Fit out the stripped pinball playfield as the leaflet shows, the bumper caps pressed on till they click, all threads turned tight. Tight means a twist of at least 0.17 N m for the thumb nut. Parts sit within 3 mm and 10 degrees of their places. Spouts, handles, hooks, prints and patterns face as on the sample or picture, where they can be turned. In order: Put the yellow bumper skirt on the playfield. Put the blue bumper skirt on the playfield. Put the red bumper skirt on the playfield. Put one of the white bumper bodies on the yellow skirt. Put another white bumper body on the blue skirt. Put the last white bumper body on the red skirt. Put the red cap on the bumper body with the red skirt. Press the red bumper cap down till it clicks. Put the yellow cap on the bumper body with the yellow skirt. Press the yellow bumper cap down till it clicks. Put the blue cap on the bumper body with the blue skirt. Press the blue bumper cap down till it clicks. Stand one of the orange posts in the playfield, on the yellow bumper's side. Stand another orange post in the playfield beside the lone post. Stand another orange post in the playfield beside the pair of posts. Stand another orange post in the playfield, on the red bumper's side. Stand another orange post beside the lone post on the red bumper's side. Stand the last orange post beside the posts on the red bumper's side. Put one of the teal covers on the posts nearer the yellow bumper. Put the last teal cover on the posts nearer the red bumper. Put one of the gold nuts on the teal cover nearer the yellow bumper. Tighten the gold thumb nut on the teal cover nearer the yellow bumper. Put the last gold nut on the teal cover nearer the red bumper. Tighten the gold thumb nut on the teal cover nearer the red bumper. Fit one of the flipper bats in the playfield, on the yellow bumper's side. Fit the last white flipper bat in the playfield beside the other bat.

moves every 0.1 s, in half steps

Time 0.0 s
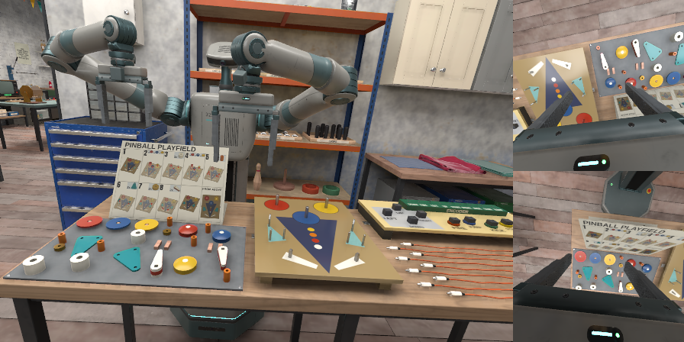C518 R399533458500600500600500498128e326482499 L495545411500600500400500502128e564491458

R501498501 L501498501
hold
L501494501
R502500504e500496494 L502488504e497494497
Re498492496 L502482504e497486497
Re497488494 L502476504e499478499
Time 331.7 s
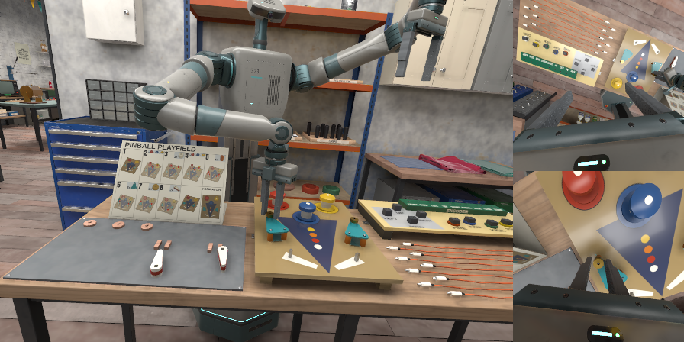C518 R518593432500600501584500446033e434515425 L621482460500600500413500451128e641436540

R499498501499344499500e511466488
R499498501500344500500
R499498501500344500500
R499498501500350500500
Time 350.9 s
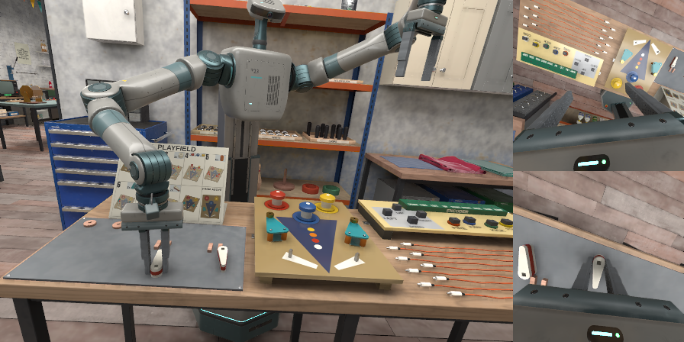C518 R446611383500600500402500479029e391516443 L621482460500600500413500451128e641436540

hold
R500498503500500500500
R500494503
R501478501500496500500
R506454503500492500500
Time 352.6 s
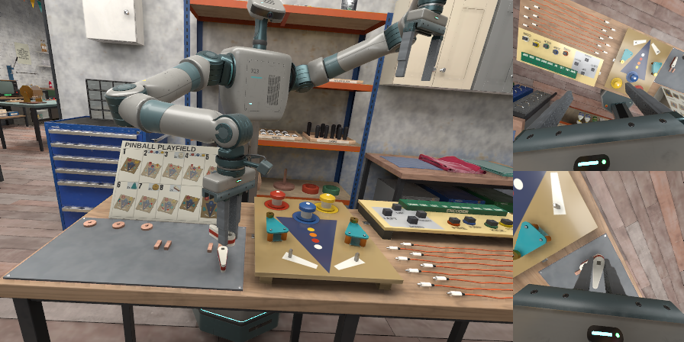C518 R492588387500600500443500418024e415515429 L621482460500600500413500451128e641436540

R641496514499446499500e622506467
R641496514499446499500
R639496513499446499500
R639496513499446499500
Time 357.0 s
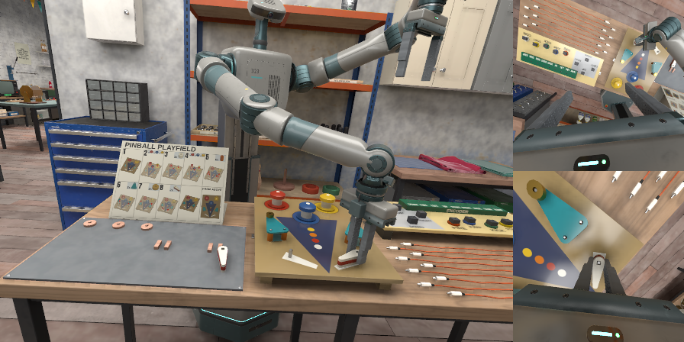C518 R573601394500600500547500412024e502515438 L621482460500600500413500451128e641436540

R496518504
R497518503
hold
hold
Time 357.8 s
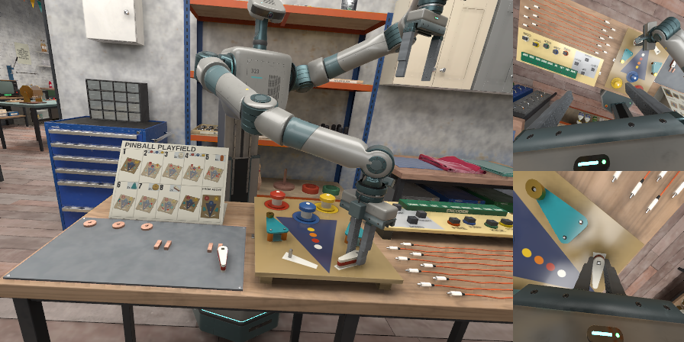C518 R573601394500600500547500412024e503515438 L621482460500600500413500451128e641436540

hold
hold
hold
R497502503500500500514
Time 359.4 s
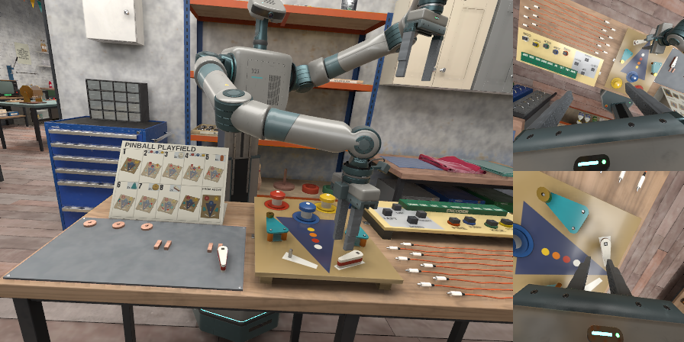C518 R562590395500600500521500402038e485513429 L621482460500600500413500451128e641436540

R409490512500552500500
R409494512500552500500e406522485
R409496512503552500500
R409498512503552500500
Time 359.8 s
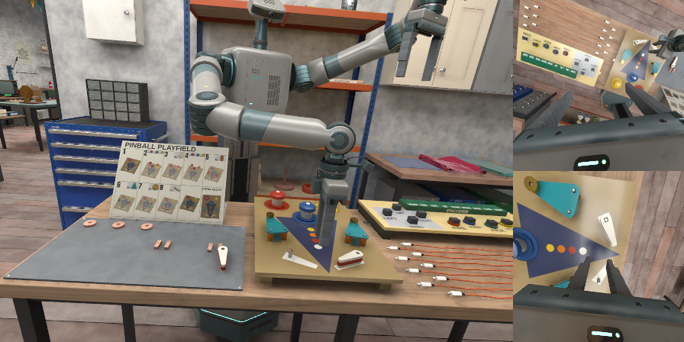C518 R548590396500600500493500400038e469516426 L621482460500600500413500451128e641436540

R409498512501552501500
R409498512500552500500
R409500512500552500500
R409498512500552500500
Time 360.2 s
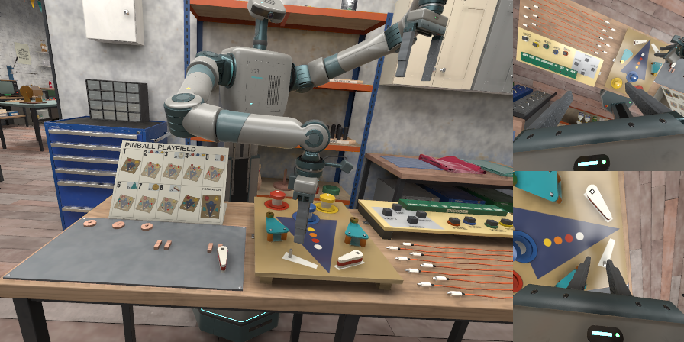C518 R536590398500600499469500405038e454518425 L621482460500600500413500451128e641436540

R409498512500550500500
R409498512501550501500
R409498512501550501500
R409498512501552501500
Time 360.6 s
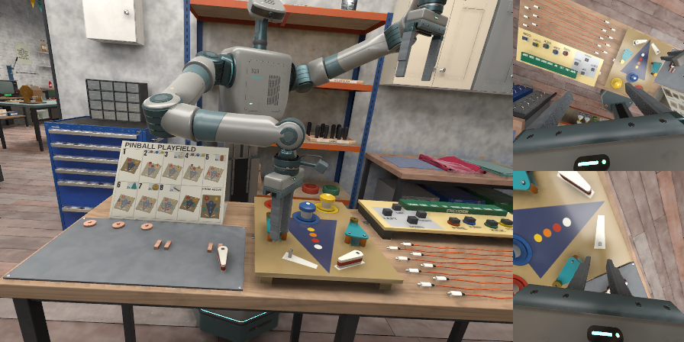C518 R520590399500600500442500419038e440519425 L621482460500600500413500451128e641436540

R409498512500552500500
R410500513500552500500
R411502511500552500500
R411506511500552500500
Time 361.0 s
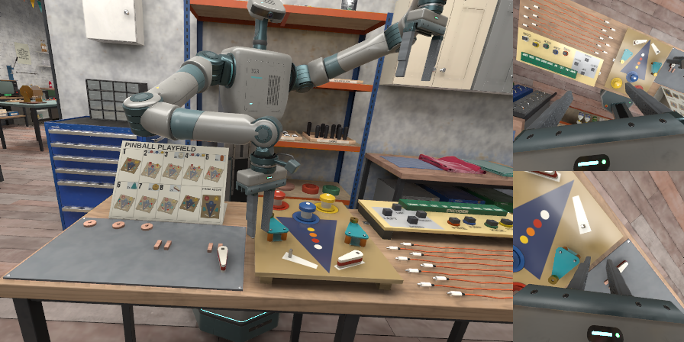C518 R506590400500600499421500438038e427520428 L621482460500600500413500451128e641436540

R411510511500552500500
R411514511500552500500
R414522511501552501500
R417530511501550501500
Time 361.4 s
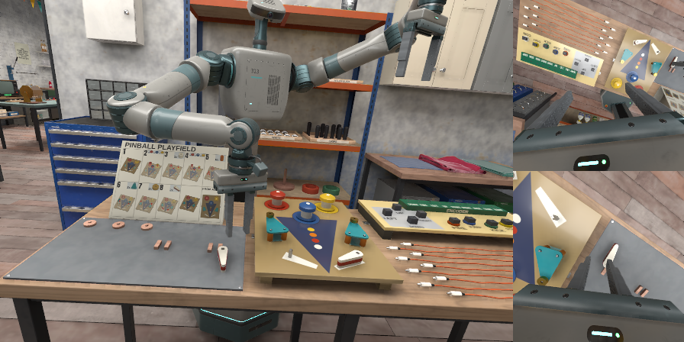C518 R493593402500600500407500462038e414520432 L621482460500600500413500451128e641436540

R432542509500548500500
R448552507500544500500
R468550506500534500500
R483542504
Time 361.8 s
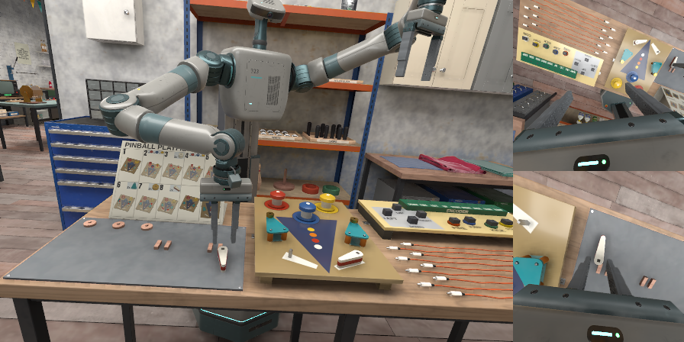C518 R485600402500600500401500484038e407522436 L621482460500600500413500451128e641436540

R494528503
R499516501
R500506503
hold
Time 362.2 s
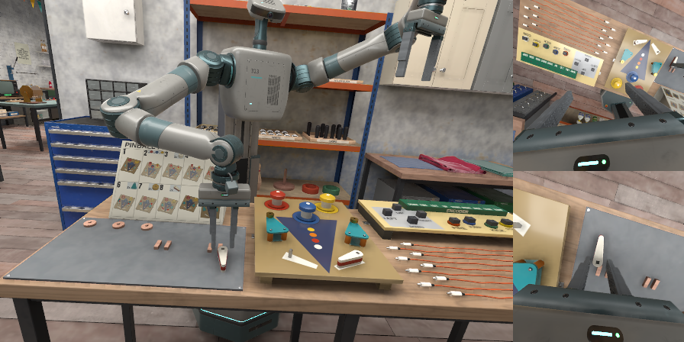C518 R485603402500600500401500486038e407524437 L621482460500600500413500451128e641436540

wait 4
R501498501
R504498501
hold
R503498503
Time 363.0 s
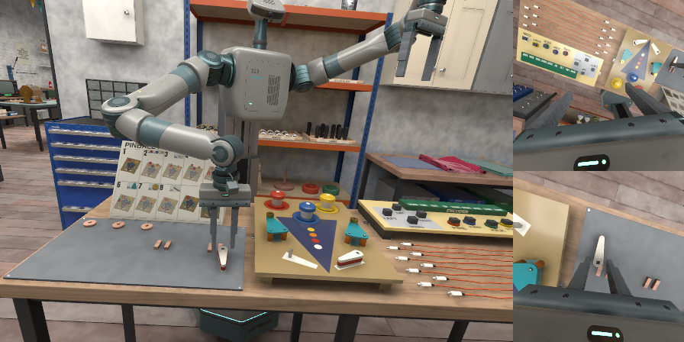C518 R485603402500600500401500486038e407524437 L621482460500600500413500451128e641436540

hold
hold
R500512503
R500526503
R500538503
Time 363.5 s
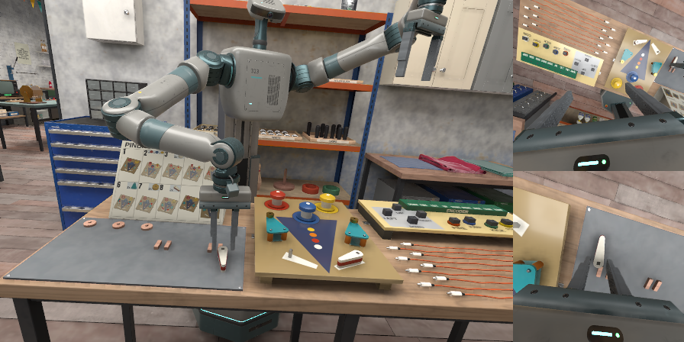C518 R485605402500600500401500486038e408525437 L621482460500600500413500451128e641436540

R500538500
R500530500
R501520501
hold
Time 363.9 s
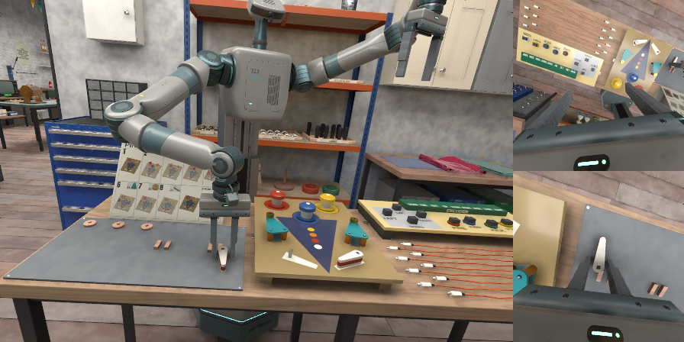C518 R485610402500600500401500486038e409527437 L621482460500600500413500451128e641436540

hold
hold
R499498501
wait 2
R500498503500500500462
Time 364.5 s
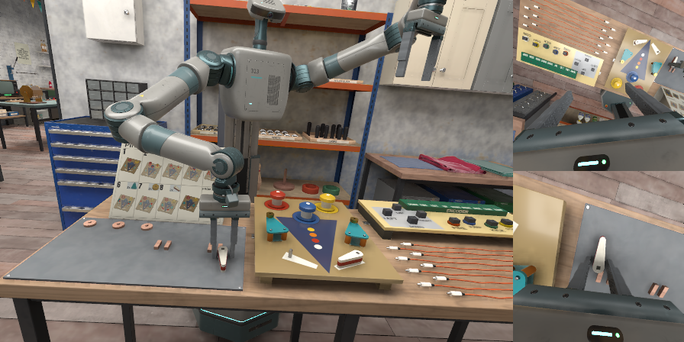C518 R485611402500600500401500486038e409527438 L621482460500600500413500451128e641436540

hold
R500498503
hold
R499488501500498500500
R500470503500494500500
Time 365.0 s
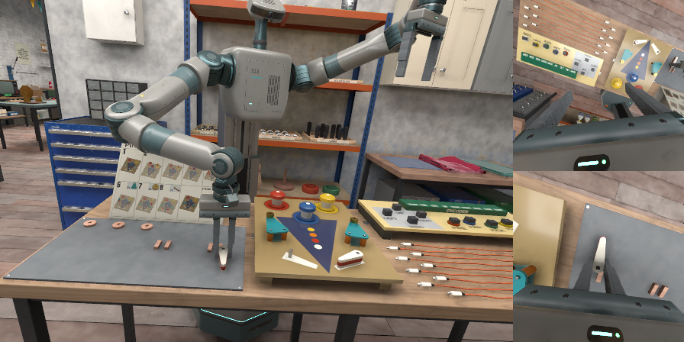C518 R485610402500600500401500485024e409527438 L621482460500600500413500451128e641436540

R504444501500484500500
R511422499500472500500
R527408497500460500500
R545408492500454500500
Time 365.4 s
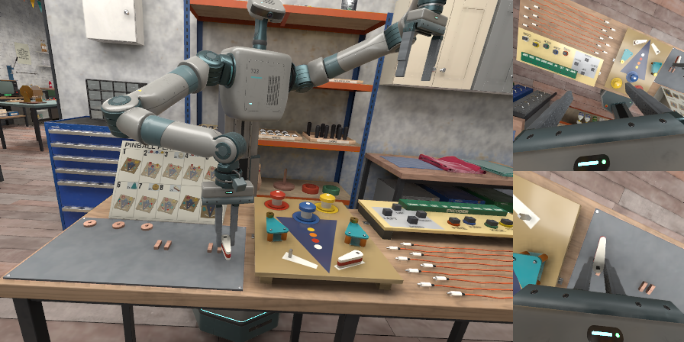C518 R487599402500600500404500471024e409523436 L621482460500600500413500451128e641436540

R565418488500450500500
R581434485500450500500
R593452484500450500500
R601468484500450500500
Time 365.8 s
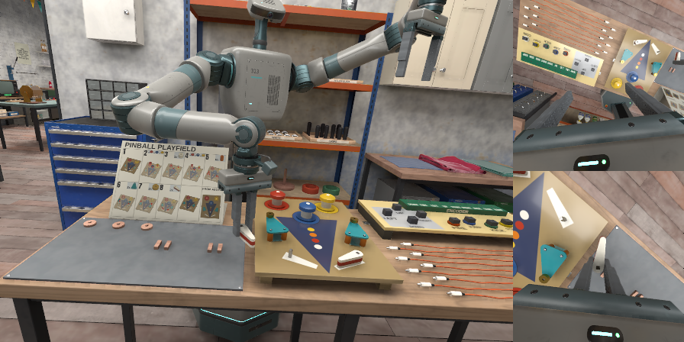C518 R499590399500600500415500447024e418520430 L621482460500600500413500451128e641436540

R604480481500450500500
R607490481499450499500
R607496481499450499500
R607500481499450499500
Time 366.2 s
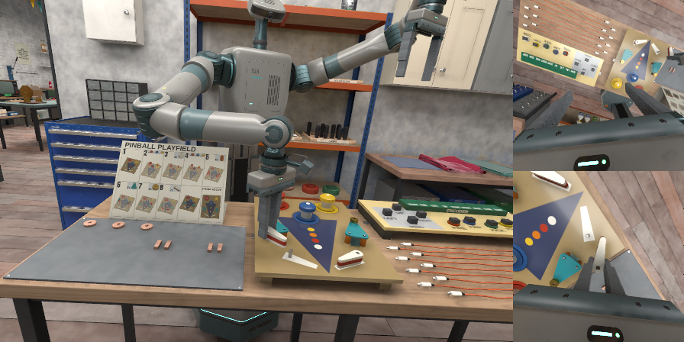C518 R516589396500600501433501426024e434520426 L621482460500600500413500451128e641436540

R602504479499452499500
R594510483497456500500
R572516487497464500500
R545520492
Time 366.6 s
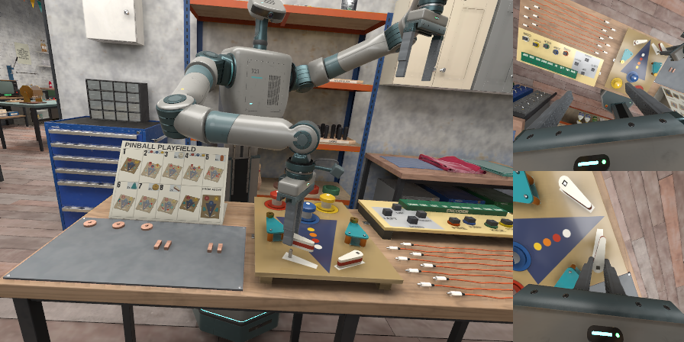C518 R530591393500600500451500413024e449519425 L621482460500600500413500451128e641436540

R521520498
R506514500
R500508503
hold
